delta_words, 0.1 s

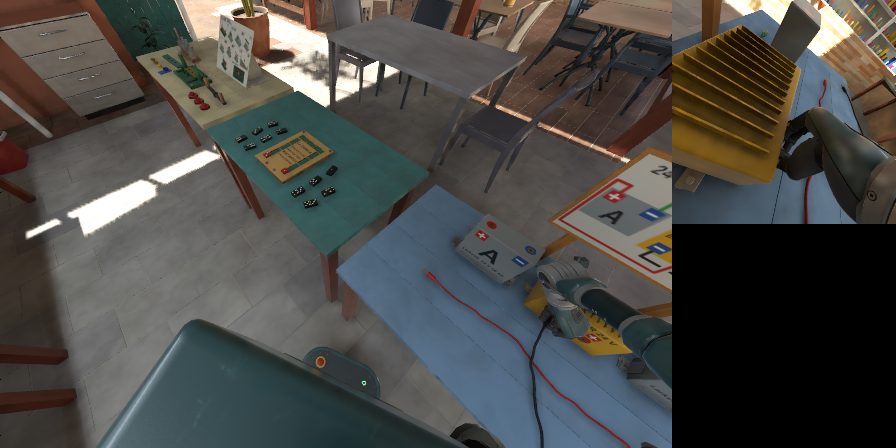R 628 714 123, 5 100 3, 61 -1 -79, 8, tips 13 32 124, 24 56 125, 6 55 125, -10 43 56, -22 42 51. Base. Head 22 57. Camera 1522, 0 83 55, 100 0 0

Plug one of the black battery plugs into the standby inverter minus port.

R right 8 up 3 away 12 tipaway 1 close 8t505524491i497488495m499489494r500499500l501500500 B500500499
